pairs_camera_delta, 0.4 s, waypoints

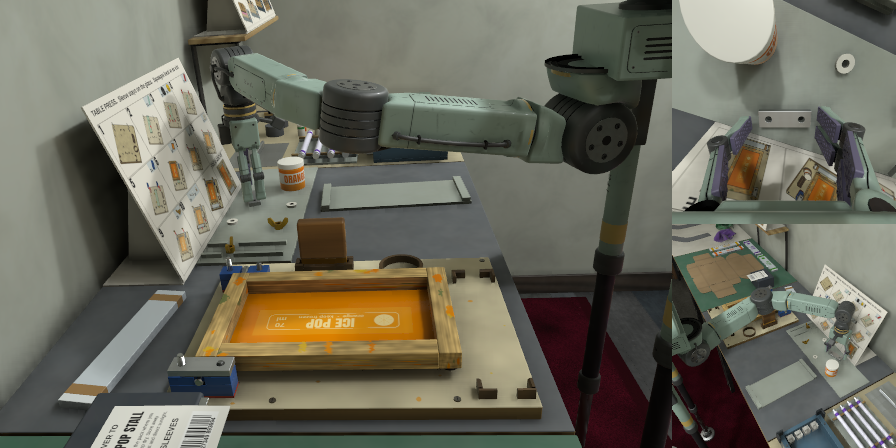R -177 -78 1190, 7 91 42, 28 38 -88, 80. Base. Camera 454, -7 -90 -42

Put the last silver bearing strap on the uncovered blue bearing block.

position x=+3 y=+11 z=+4 grip=-20 | base forward=+0 left=+0 turn_left=+0.0
